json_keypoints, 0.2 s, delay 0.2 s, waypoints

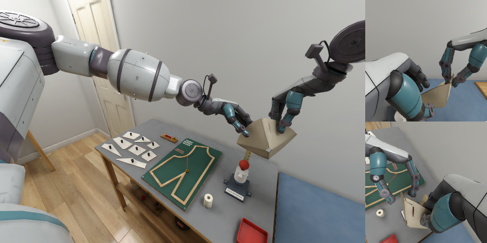R 689 -3 428, -39 -2 -92, 75 57 -33, 0, tips 22 50 153, 30 65 155, 6 67 154. L 664 87 400, -16 -82 -54, -99 11 13, 40, tips 21 -28 153, 29 -88 155, 6 -88 155. Base. Camera 200 52 650, 72 50 -48, 57 -82 0
{"right": {"points": [736.2, -0.1, 538.0, 681.4, -8.3, 431.1, 696.4, 3.1, 424.4], "thumb": [21.6, 49.8, 152.8], "index": [30.0, 65.5, 154.7], "middle": [6.2, 66.8, 154.0]}, "left": {"points": [683.2, 185.5, 465.0, 634.6, 89.9, 403.5, 693.4, 83.5, 395.9], "thumb": [21.5, -27.7, 152.9], "index": [29.4, -87.7, 154.9], "middle": [6.2, -88.0, 154.6]}, "base": [0.0, 0.0, 0.000]}

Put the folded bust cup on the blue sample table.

{"right": {"points": [736.6, -0.6, 538.4, 681.6, -8.5, 431.6, 696.6, 2.9, 424.8], "thumb": [25.6, 71.8, 143.8], "index": [29.0, 49.5, 147.7], "middle": [6.2, 61.8, 151.0]}, "left": {"points": [684.2, 190.9, 469.3, 635.4, 95.5, 407.4, 694.7, 89.0, 399.9], "thumb": [21.6, -27.2, 153.0], "index": [29.2, -87.2, 154.5], "middle": [6.3, -87.9, 154.2]}, "base": [-0.2, -0.3, 0.001]}
